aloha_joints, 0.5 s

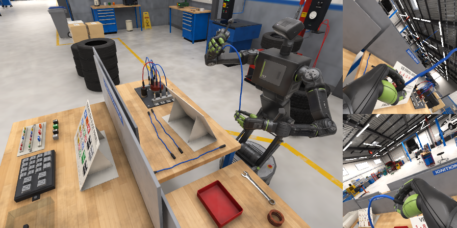R joints 84 33 -38 102 55 -64 94, 567 -61 1396, 34 88 -32, 93 -28 22, 10, tips 15 34 124, 24 57 125, 6 59 125, -10 43 56, -22 42 51. L joints 38 44 -32 88 126 -40 20, 560 140 1102, -11 -99 -4, -99 11 0, 14, tips 15 -31 124, 24 -60 125, 6 -62 125, -10 -41 66, -21 -39 59. Torso joints 458. Base. Camera 1325 645 1708, -43 -68 -59, -84 54 0
[0.670, 0.769, -0.550, 1.533, 2.202, -0.706, 0.355, 0.15, 0.015, -0.031, 0.124, 0.024, -0.060, 0.125, 0.006, -0.062, 0.125, -0.010, -0.041, 0.066, -0.021, -0.039, 0.059, 1.463, 0.580, -0.665, 1.778, 0.965, -1.115, 1.635, 0.10, 0.015, 0.034, 0.124, 0.024, 0.057, 0.125, 0.006, 0.059, 0.125, -0.010, 0.043, 0.056, -0.022, 0.042, 0.051, 0.458, 0.000, 0.000, 0.000]

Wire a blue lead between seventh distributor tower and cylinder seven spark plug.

[0.668, 0.769, -0.548, 1.533, 2.204, -0.706, 0.355, 0.00, 0.016, -0.044, 0.121, 0.023, -0.053, 0.124, 0.006, -0.054, 0.124, -0.010, -0.041, 0.064, -0.021, -0.040, 0.057, 1.463, 0.580, -0.664, 1.779, 0.964, -1.114, 1.636, 0.00, 0.018, 0.052, 0.118, 0.022, 0.048, 0.122, 0.006, 0.051, 0.121, -0.010, 0.043, 0.056, -0.021, 0.042, 0.051, 0.458, 0.000, 0.000, 0.000]
